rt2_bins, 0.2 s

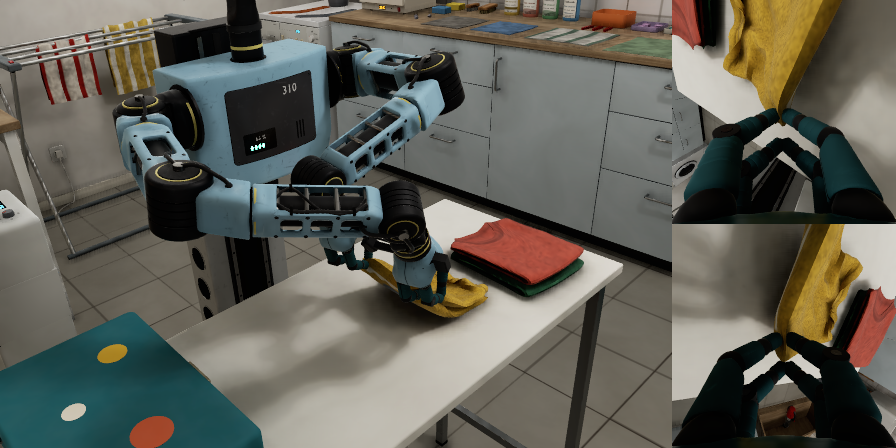R 500 16 93, -14 44 -89, -28 84 46, 0, tips 19 -8 131, 19 8 132, -19 6 132, -19 -3 132. L 333 3 94, -14 43 -89, 28 -85 -46, 0, tips 18 5 132, 19 -12 132, -19 -6 130, -19 3 131. Base. Camera 1087 -632 688, -69 55 -47, 64 76 -6

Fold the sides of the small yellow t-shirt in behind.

0 128 131 139 118 125 127 255 128 128 128 128 128 128 128 128 128 128 128 128 128 132 139 118 123 128 255 128 128 128 128 128 128 128 128 128 128 128 128 128 128 128
